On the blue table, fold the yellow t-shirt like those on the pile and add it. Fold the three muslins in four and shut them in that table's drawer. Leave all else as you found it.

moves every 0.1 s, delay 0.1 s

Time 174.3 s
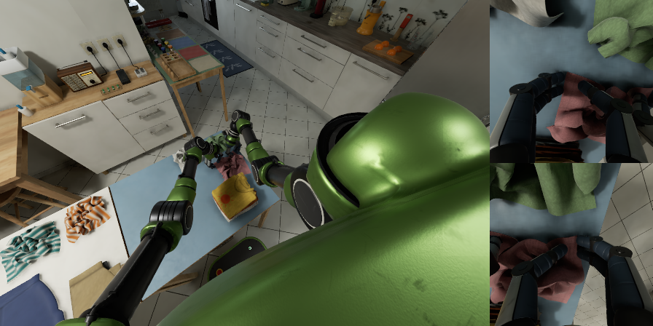C558 R481702399500600500567500574009t500488642i512514645m488513645e519636330 L455702379500600500572499569019t500518645i512482646m488482646e444625282

Rt500503500i500498500m500497500 Lt500497500i500503500m500503500
Rt500504499m500497499 Lt500491497i500508498m500508498
Rt500508497i500493498m500493498 Lt500482491i500515494m500515494
Rt500509497i500492498m500493498 Lt500483491i500515494m500514494
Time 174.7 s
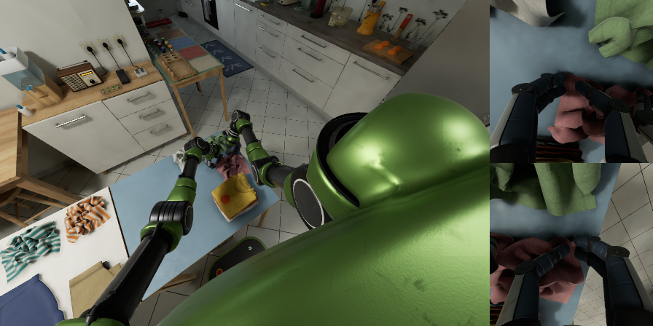C558 R481702399500600500567500574005t500489643i512512645m488511645e519637329 L455702378500600500572500569012t500514644i512485645m488485645e444625282

Rt500511495i500490496m500490496 Lt500488494i500511496m500511496
Ri500492497m500492497 Lt500493498i500507498m500506498
Rt500505498i500494498m500495499 Lt500495500i500505499m500505499
Rt500502500i500496499m500498500 Lt500497500i500504499m500503499
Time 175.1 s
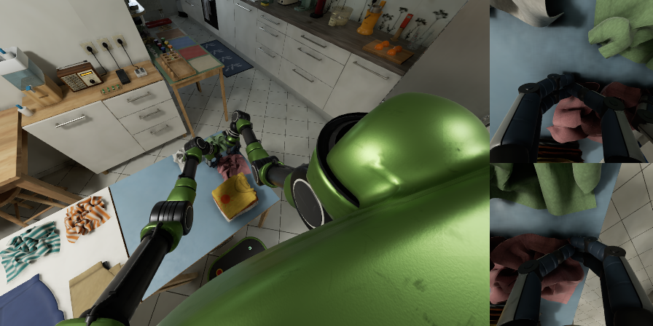C558 R481702398500600500567500574000t500496640i512507644m488505643e519637329 L455702378500600500572500569000t500501639i512495643m488495642e444625281

Rt500501501i500497500m500499501 Lt500499501i500503500m500502500
Rt500499501i500499500m500500501 Lt500501502i500501501m500500501
Rt500498502m500501501 Lt500503502i500499501m500499501
Rt500497502i500500501m500502501 Lt500504503i500499501m500499502
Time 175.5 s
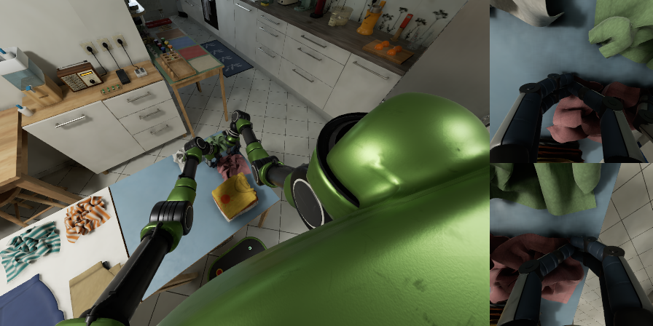C558 R481702399500600500567500574000t500495642i512507645m488505645e519637329 L455702378500600500572500569000t500503641i512494644m488494644e444625282

Rt500497502i500501501 Li500499501m500498501
Rt500501500i500499500m500499500 Lt500500501i500501500m500501500
Rt500503499i500497499m500497499 Lt500497499i500503499m500503499
Rt500504499 Lt500496498
Li500503499m500503499
R500499499
Ri500497499
R500497499500501500500t500503499m500497499 L499497498
R500494499500503500500 L499493498500499500500
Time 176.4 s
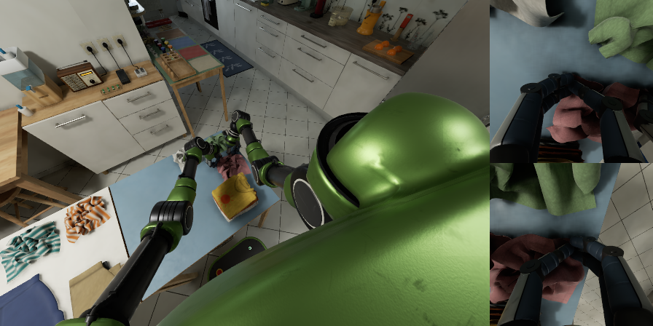C558 R481702399500600500567500574000t500495643i512506645m488505645e519637329 L455702378500600500572500569000t500504643i512495645m488495644e444625282

R501490499500504500500 L499489498
R501486499500505500500 L499485497500498500500
R502483499500505500500i500496499 L498484497500498500500
R502482499500505500500 L498483497500497500500t500501503i500501502m500500502
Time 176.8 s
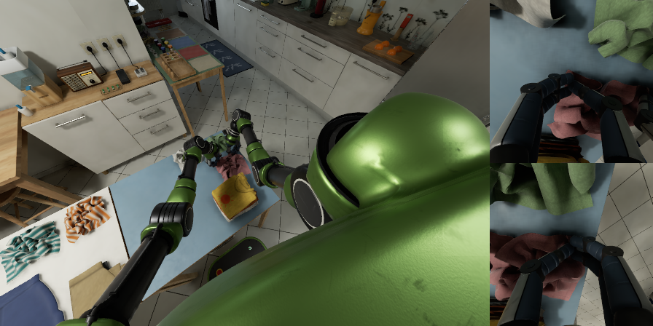C558 R481699398500600500570500571000t500495643i512506645m488505645e520637328 L455699378500600500572500570000t500504643i512495645m488495644e444626280

R501483500501505500500 L498484497
R501486500500506500500 L499486498500498500500m500502501
R500490499500505500500t500504499 L499489498500498500500t500498499i500502499m500502499
R500494499 Lt500495498i500505498m500504499
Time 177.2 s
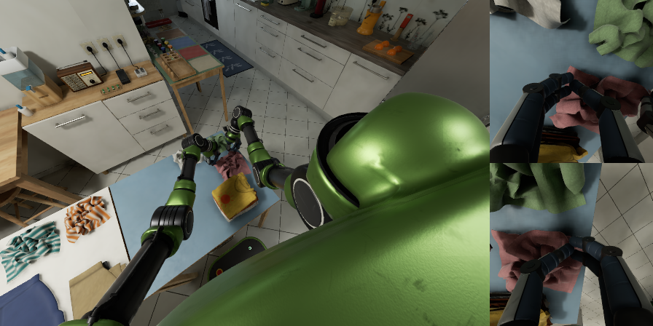C558 R482694399500600500574500567000t500495643i512506645m488505645e520638327 L454694378500600500570500572000t500506646i512495647m488494646e444628279

Rm500497499 Lt500493497i500506497m500505498
Rt500504498i500496499 Lt500497499i500503499m500502499
Rm500496499 Lt500499499i500502499
Rt500505497i500495498m500495498 L500500499500501500500m500501500
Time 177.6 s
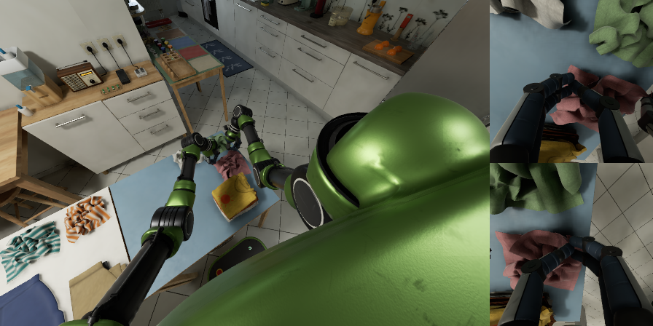C558 R482693399500600500576500565000t500496644i512506645m488505645e521638327 L454693378500600500569500573000t500504645i512496646m488496646e444628278

R501499499t500506497i500495498 L500501499500502500500t500502500i500498500m500498500
Ri500495498m500495498 L501502500500504500500t500506500i500494500m500495500
R502498500 L502504500500504500500t500512500i500488500m500489500
R503498500500501500500 L502505501501505500500t500507501i500493501m500494501
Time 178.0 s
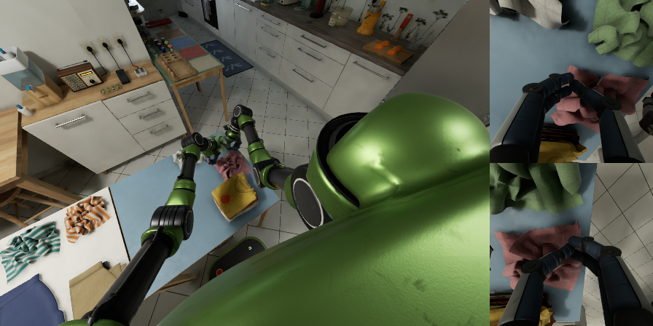C558 R482693399500600500576500565000t500497643i512505645m488504645e521638327 L454693378500600500570500572000t500506645i512495646m488494646e444628279

R503497501m500495498 L502507500500505500500t500511501i500489501m500489501
R503498501 L502508500500505500500t500506500i500494500m500494500
R503498501t500504499i500496499m500496499 L502509500t500508500i500492500m500492500
R503498500t500498502i500501501m500501501 L502510500t500504500i500496500m500496500
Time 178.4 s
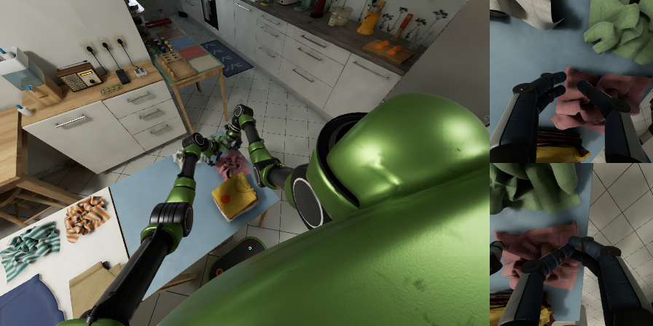C558 R483693400500600500577500564000t500497643i512504645m488504645e521638328 L455696378500600500574500567019t500518646i512483647m488483647e444625281

R503498500501501500500t500498501 L502510500t500505500i500495500m500494500
Rt500500501i500499500m500499500 L502510499m500496500
Rt500501500 L501508499
L500506498
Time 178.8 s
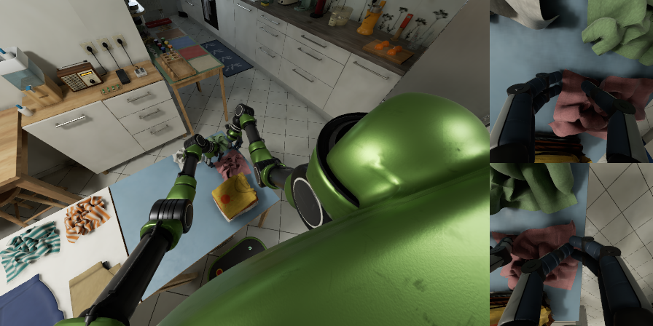C558 R484692400500600500577500564000t500495645i512505646m488505646e521638327 L456700379500600500575500566030t500524645i512478647m488477647e444623283

L500504498i500499500
Rt500502499 L500503498t500498500i500502500m500502500
L501501500t500495499i500505499m500504499
L502501500t500492498i500507498m500507498
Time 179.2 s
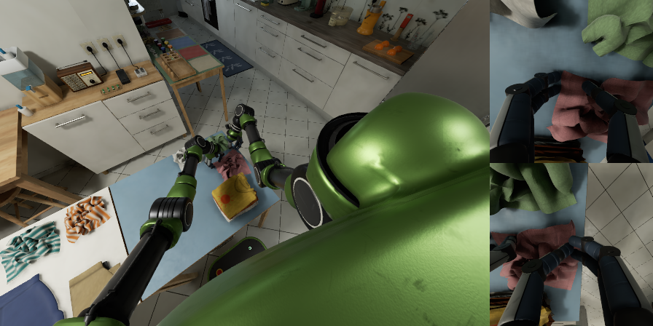C558 R484692400500600500577500564000t500495645i512505646m488505646e522638327 L456701379500600500575500566031t500525645i512476647m488476647e444622284

Rm500498500 L503501501t500490497i500509498m500508498
Lt500494498i500505499m500505499
L502500500t500494498i500506499m500506499
Rm500498499 L502499499t500495499i500505499m500505499
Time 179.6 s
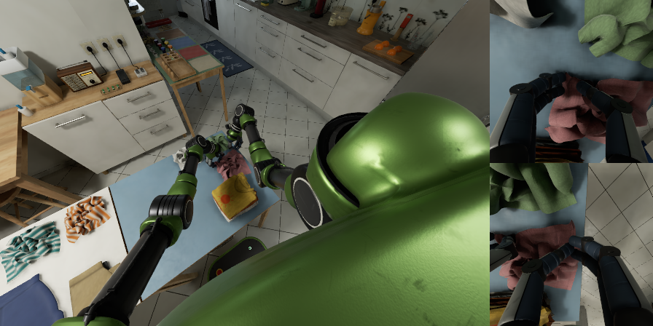C558 R484692400500600500577500564000t500495644i512505646m488505646e521638328 L457702380500600500575500566014t500515643i512484645m488484645e445621285

L502499499
L502499500t500496500i500504500m500503500
Li500503500m500503500
L502498500t500497500i500503500m500503500
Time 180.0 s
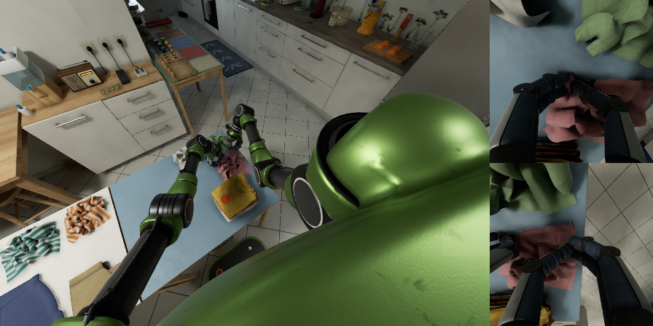C558 R484692400500600500577500564000t500495645i512505646m488504646e522638327 L457702380500600500575500566005t500510642i512489644m488488644e445620286

Lt500497499i500503499m500504499
Lt500497499i500504499
L501498499m500503499
L501498499t500498500
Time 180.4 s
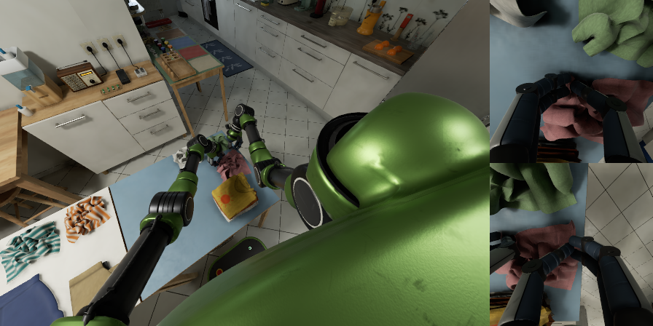C558 R484692400500600500577500564000t500495645i512505646m488504646e521638327 L458702381500600500575500566000t500507642i512491644m488492644e445619287

L502499499t500498500
L501499499i500503500m500502500
Lm500503500
Lt500497499
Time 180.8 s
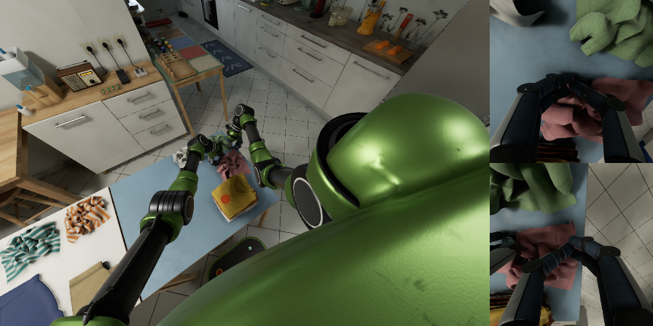C558 R484692400500600500577500564000t500495645i512505646m488504646e522638327 L458702381500600500575500566000t500507642i512492644m488492644e445618287

L500499498i500504499
Lt500496499m500503499
hold
Lm500504499
hold
Lt500496498i500505498
hold
Lt500495498m500504498
R498500500t500499500i500500499m500500499 Lt500494498i500506498m500505498
R497501501t500498500i500501500m500502500
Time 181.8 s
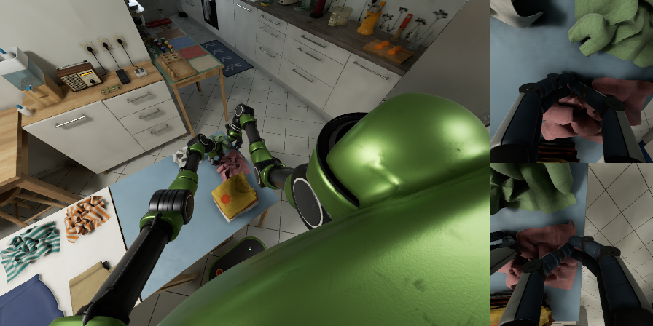C558 R484692400500600500577500564000t500495645i512505646m488504646e521638328 L458702382500600500575500566000t500507643i512493645m488493645e445617288

R495503502500501500500t500489501i500510501m500511501 Lt500493497
R494504503t500495501i500504501m500504501 Lm500506498
R493505503t500489501i500510501m500510501 Li500507497
R494506502500501500500t500498500i500503500m500502500
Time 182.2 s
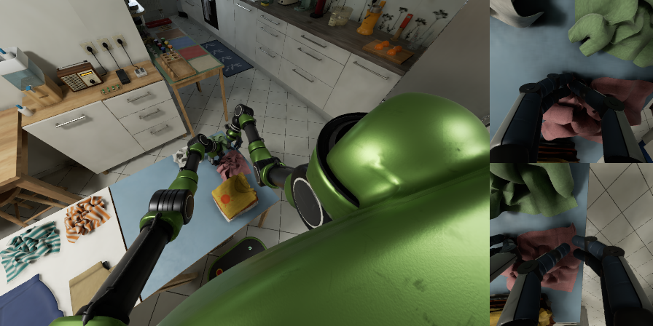C558 R483694401500600500578500563005t500488645i512511647m488511647e521637329 L458702382500600500575500566000t500506643i512493645m488493645e445617288

R495508500t500490500i500510500m500510500
R496510499t500499500i500502500m500502500
R497511498t500491500i500509500m500509500
R498512498
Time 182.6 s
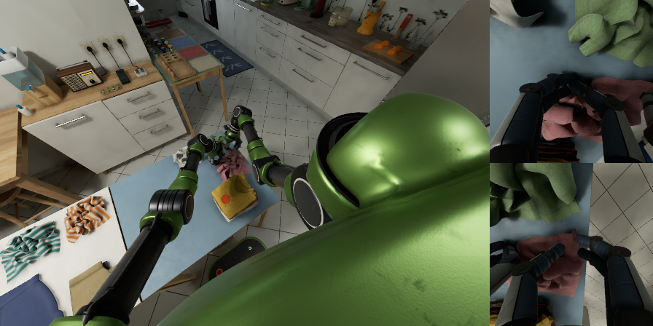C558 R481696402500600500578500562019t500481646i512518647m488517647e520636330 L458702382500600500575500566000t500506643i512493645m488494645e446617288

R499511498
R499509498
R499507498
R499505498t500502500i500498500m500499500
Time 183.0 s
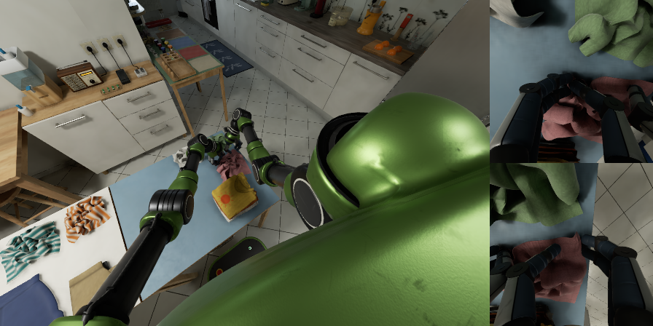C558 R481700402500600500578500562031t500475646i512524647m488523647e520636330 L458702382500600500575500566000t500506643i512493645m488494645e445617288

R499503498t500504499i500497499m500496499 L499498497
R498502497t500507498i500494498m500494498 L498496497
R497502496t500510497i500492498m500491498 L497495497
Rt500511496i500491497m500491497 L496493498
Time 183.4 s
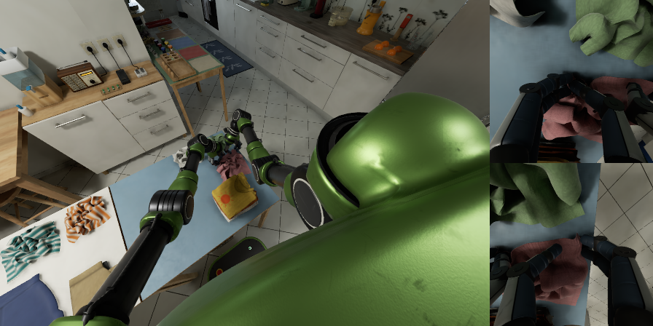C558 R480701402500600500578500562025t500478645i512521646m488521646e519636330 L458702381500600500575500566000t500506643i512494645m488494645e445618288

R498501496t500509497i500493498m500492498 L496493497
R498500496t500506499i500494499m500494499 L496492498
Rt500504500m500496500 L496493497
R498499497t500503500i500496500m500496500 L496493497
